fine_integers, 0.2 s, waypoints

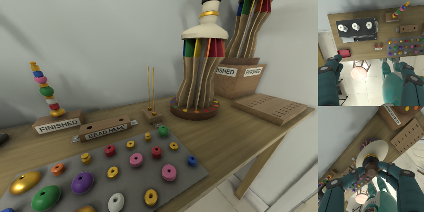R 513 -294 1135, 0 0 -100, -56 -83 0, 31, tips 0 -24 145, 12 24 147, -12 23 147. L 339 321 1127, 1 0 -100, 0 -100 0, 126, tips 0 75 145, 12 -74 147, -12 -74 147. Base. Head -19 27. Camera 186 -30 972, 84 -29 -45, -32 -95 0
51304,-29398,113522,-30030,9156,48,3097,0,-2433,14524,1152,2406,14666,-1151,2344,14681,33946,32145,112678,31367,29,157,12610,0,7514,14544,1152,-7407,14654,-1151,-7407,14654,0,0,0,-3303,4712

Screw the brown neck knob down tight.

51222,-29331,113470,-29907,9549,48,2277,0,-2033,14524,1151,1906,14666,-1152,1873,14683,33928,32130,112682,31414,6,-1,12610,0,7514,14544,1151,-7407,14654,-1151,-7407,14654,-14,65,6,-3288,4692
